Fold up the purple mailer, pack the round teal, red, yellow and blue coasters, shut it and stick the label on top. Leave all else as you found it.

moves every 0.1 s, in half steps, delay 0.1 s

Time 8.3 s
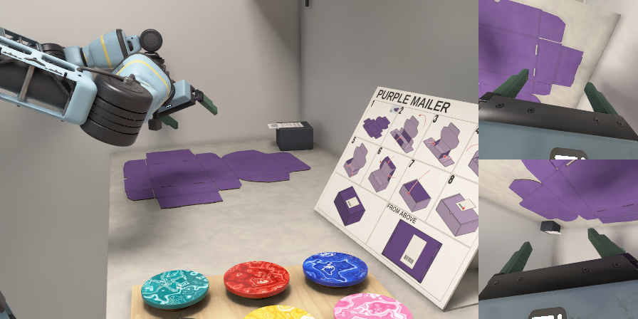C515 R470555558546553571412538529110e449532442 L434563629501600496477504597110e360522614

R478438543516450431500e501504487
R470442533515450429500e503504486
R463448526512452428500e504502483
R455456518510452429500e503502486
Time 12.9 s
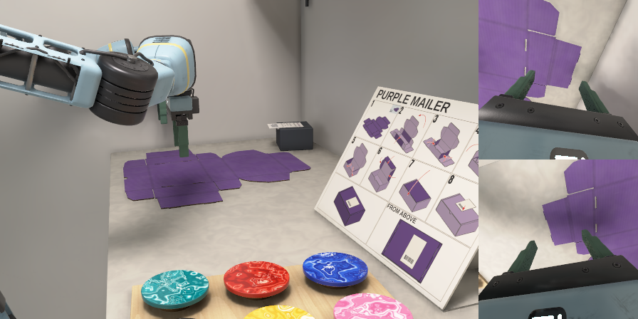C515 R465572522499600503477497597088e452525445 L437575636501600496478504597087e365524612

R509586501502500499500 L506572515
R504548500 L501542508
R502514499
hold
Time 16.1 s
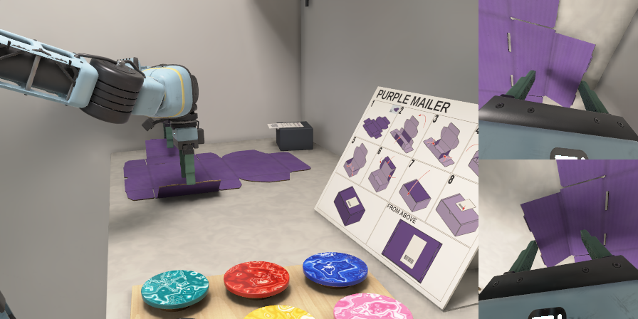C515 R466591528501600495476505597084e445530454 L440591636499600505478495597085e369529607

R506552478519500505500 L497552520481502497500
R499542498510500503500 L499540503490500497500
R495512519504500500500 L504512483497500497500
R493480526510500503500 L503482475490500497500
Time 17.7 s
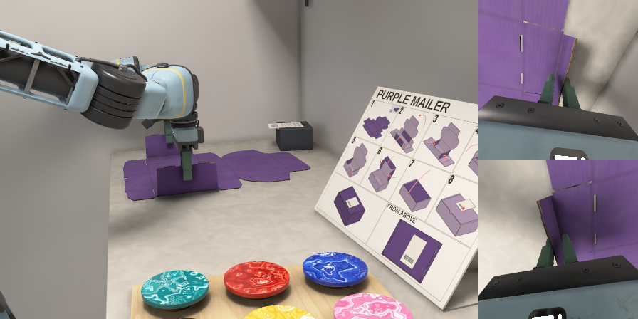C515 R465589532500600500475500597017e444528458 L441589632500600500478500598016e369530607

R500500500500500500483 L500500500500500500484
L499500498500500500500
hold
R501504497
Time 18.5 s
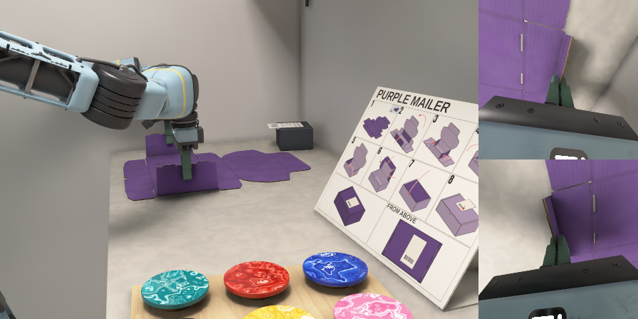C515 R465589533500600501475499597002e444528458 L441590631500600499477501597002e369530607

R500462504 L499464498
R497454510 L503454490
R496458517 L504458483
R493460525 L506462476
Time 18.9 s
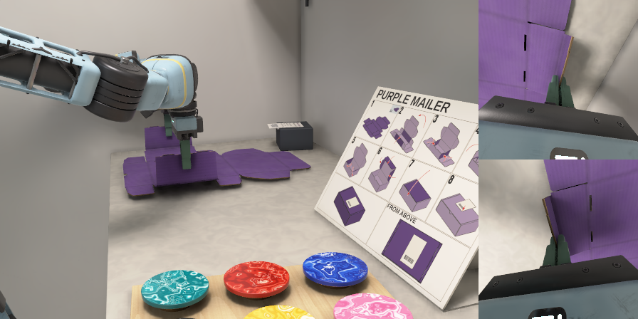C515 R465582534500600500475500597002e445525459 L441582630499600501477499597002e368528608

R493464526e492486523 L507466469
R498478505 L507478465
R504494477 L508492460
R506500457 L509500451e499504498
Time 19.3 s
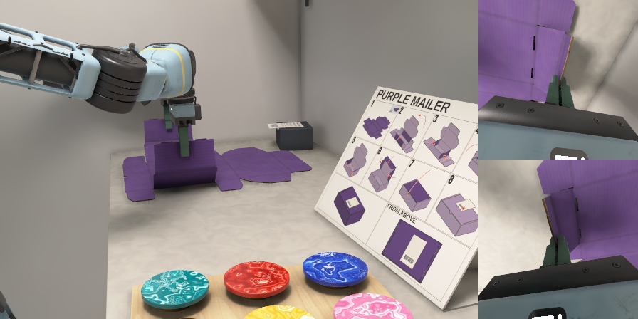C515 R464576535500600499475501597002e446522460 L443576623500600501477499597002e368528608

R507500448 L510502444
R509500442 L510500440
R511500437 L510500434
R511500431 L510500429
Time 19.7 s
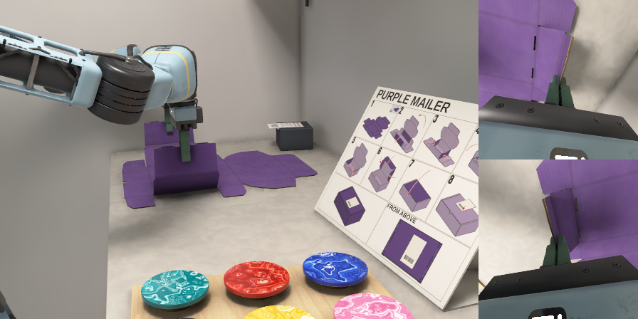C515 R466576524500600500475500597002e450525450 L445576611500600501477499597002e369529608

R511500426 L513502426
R511500426 L513500424
R512500428e508512428 L513500426
R511500431 L512500428
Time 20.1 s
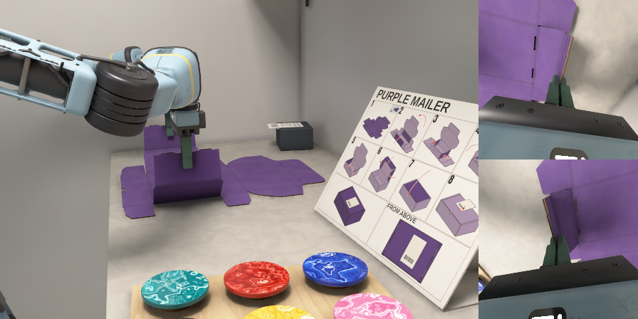C515 R469576508500600500475500597002e454526434 L447576595499600501477499597002e372533604

R512500433 L511500431
R510500438 L510500438
R510500444 L509500442
R507500454 L507500452
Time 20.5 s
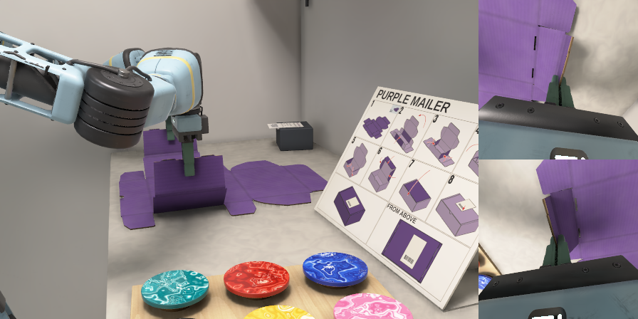C515 R471576492500600500475500597002e454527417 L450576579499600501477499597002e377536598

R507500463 L506500461
R503500480 L504502477
hold
L500500500
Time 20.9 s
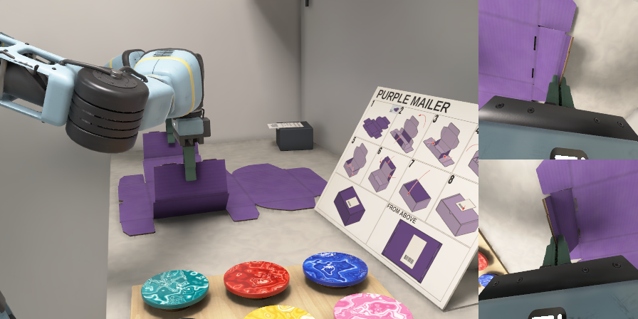C515 R472576486500600500475500597002e454527412 L451576574499600501477499597002e379537596

R499500503
R500502500502500499518 L499500503499502498518
R503512490 L497510510
R505520481500500500538 L495520519500502500533
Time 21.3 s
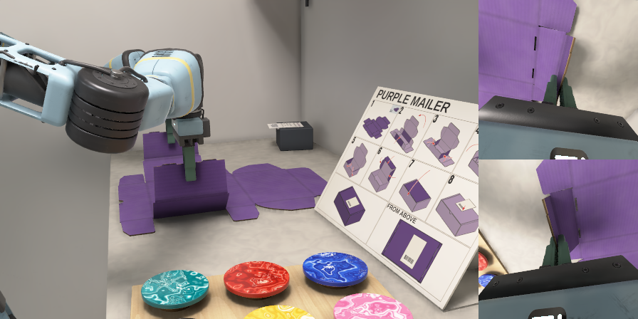C515 R472577486500600500476500597018e454527411 L451577575500600500478500598020e379537596

R504516479 L496518521
R505510481500500500529 L497510519500500500526
R504504483 L498502516
R503498486500500500524 L497496514500500500524
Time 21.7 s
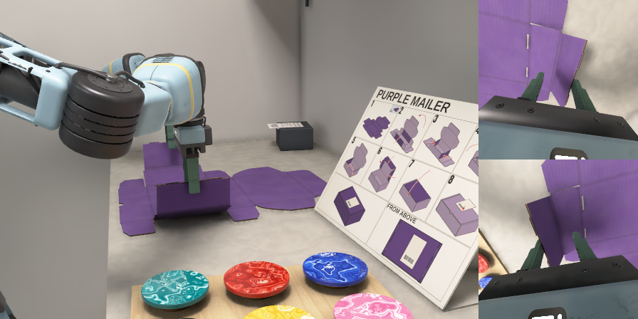C515 R473579482500600500476500597061e453528408 L450580579499600500478500598061e377538597

R508486493 L502486510
R515478500501500502509 L512478508500500500510
R536478514 L539480506497500499500
R558486526503500501500 L564488503
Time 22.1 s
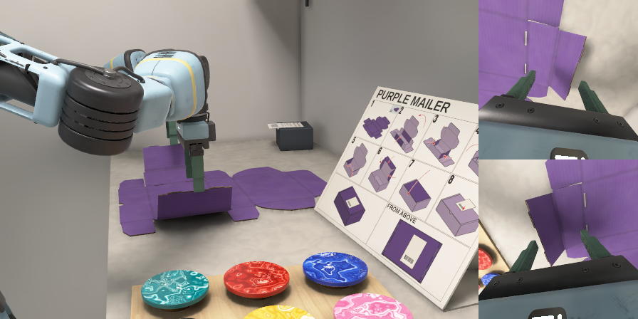C515 R476576481500600500476499597084e453526406 L452576581500600500478500598085e378536598

R577496536 L583494503497500499500
R583504540504500499500 L591504502497500499500
R568524542504500499500 L579524494
R548544539 L561544486499500498500
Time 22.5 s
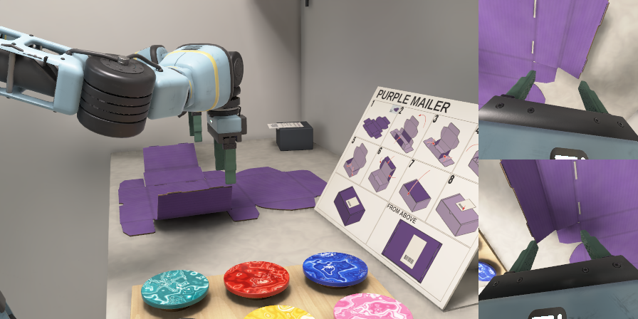C515 R494577490499600503476497597084e456523421 L472578581500600497478503598085e395529586

R526568537 L540568477
R510578535 L524576473
R500556522 L510554481500500500500
R499518509 L504518494
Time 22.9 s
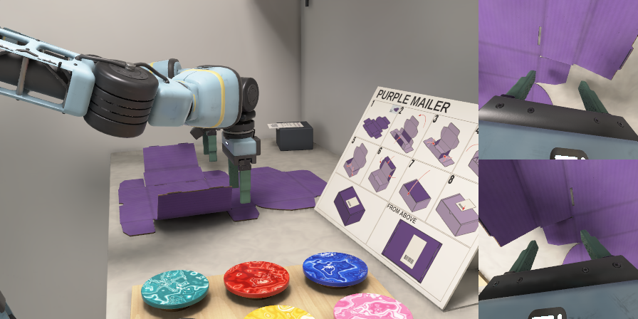C515 R497590497499600503476497597084e454526431 L477591576500600496478503598085e400530578

hold
hold
hold
hold
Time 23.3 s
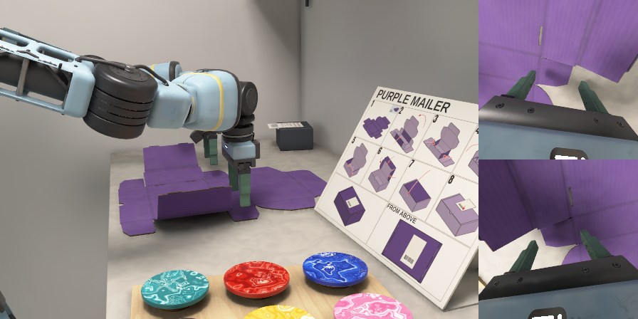C515 R497591497499600503476497597084e454527432 L478591576500600497478503598085e401531576

R503528497503500501500 L500528496497500499500
R506554493505500502500 L503554490495498498500
R504554494505500502500 L501554493
R503530501 L501532497
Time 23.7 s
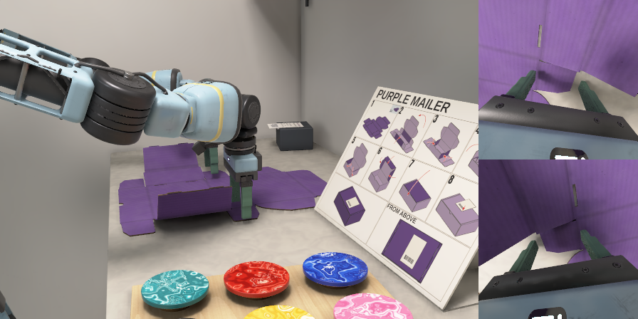C515 R498598496498600505476494597084e452529433 L478599575501600494477506597085e401532574

R499516507 L501516493
R495510515 L503510486
R493510520 L504510479
R491510527 L507508474
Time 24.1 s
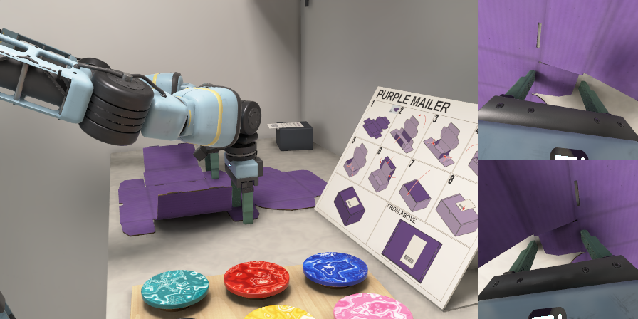C515 R498600497499600504476496597085e451530436 L479601574501600497477504597086e403532571

R491506525 L506504476
R491502521504498500500 L503500486497500499500
R493500516500498500500 L502500495502500499500
R493498516494498500500 L502498495507500501500
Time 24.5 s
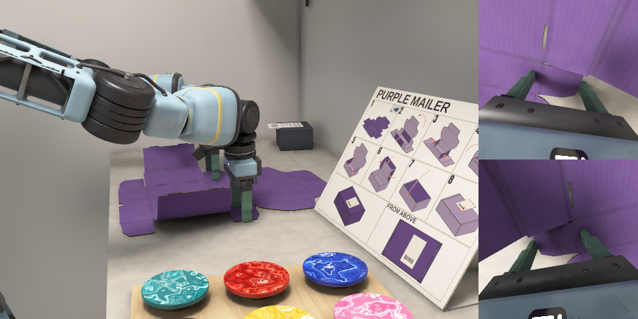C515 R498600499500600502476498597085e451530438 L479601572501600498477502597085e403533571

R494498513488498496500 L503498492514500503500
R494496513485498495500 L503496492517500504500
R493482516488498498500 L504482488512500504500e507488497
R492464523494498500500 L505464481507500501500e505486507
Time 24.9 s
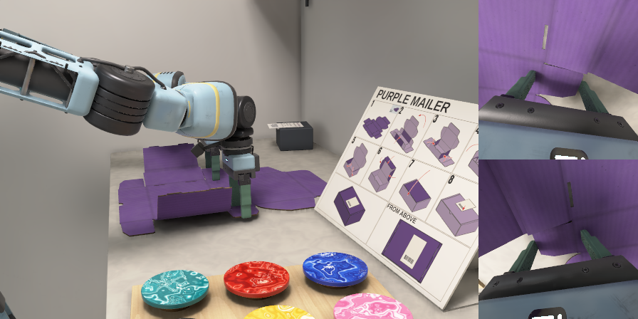C515 R497598499502600490476510597085e451527444 L479599572497599510477490597086e404532569

R491452532 L508452471
R489454532504498500500 L507456469495502498500
R495478509515500505500e507506469 L501478493483502496500
R504500483525500507514 L496498521472500494500
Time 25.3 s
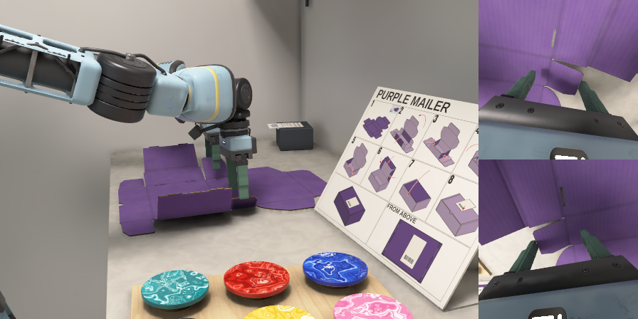C515 R496590503502600493475507597084e452524444 L480590569499600507477493597085e404530572

R509530473521500504500 L492524533467500494500
R505550481512500502509 L494538528467500492500
R499556492505500502500 L495536509467500492500
R501542497 L503510490466500490500
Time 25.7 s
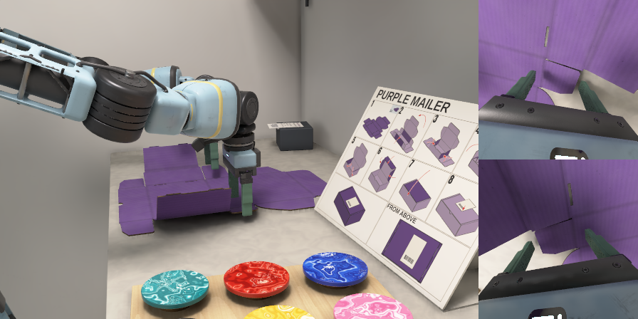C515 R497599499499600503475497597100e452530436 L478596574504598482477518596085e400533576

R501522497 L506482483468500491500
R499510498 L504464479474500493493
L507460469484500498500
L510466461494500500475
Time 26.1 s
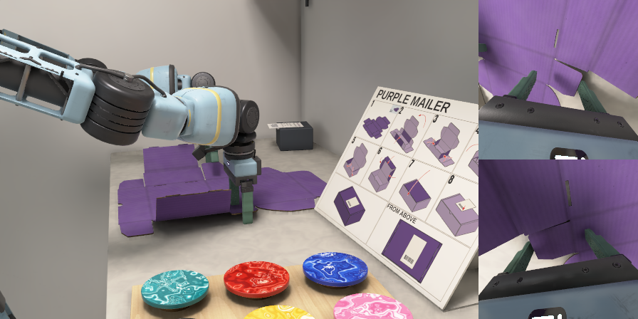C515 R498600499500600503475497597100e451530437 L479590569509593464479537590078e399533578

L513478458
L511494459500500500478
L511506457
L511514452
